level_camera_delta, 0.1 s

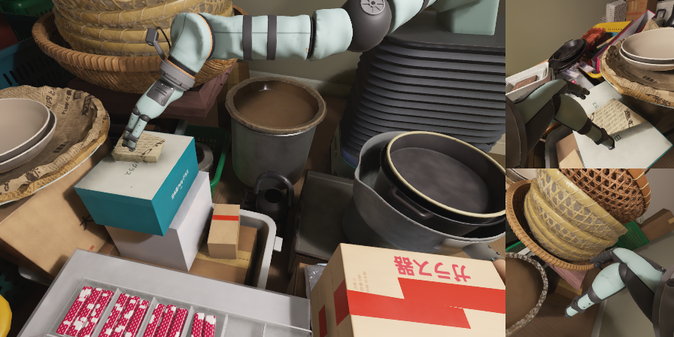R 111 63 921, 0 100 0, -98 0 19, 81, tips 13 -10 103, 18 89 104, 3 90 105. L -203 323 416, -44 88 17, 28 -4 96, 81, tips 13 10 103, 18 -89 104, 3 -90 105. Camera 921, 3 72 70, 100 -5 0

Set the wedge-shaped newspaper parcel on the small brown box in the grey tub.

R500499500500500500500 L500498500
